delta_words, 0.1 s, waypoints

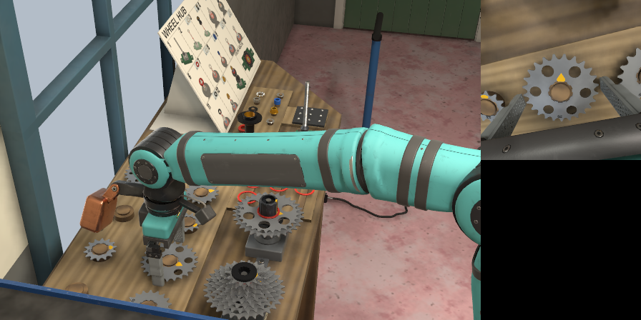R -134 873 943, 0 100 0, -23 0 -97, 110. Base. Camera 896, 0 57 82, 100 0 0

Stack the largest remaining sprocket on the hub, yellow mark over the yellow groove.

R right 0 close 20 B500500500
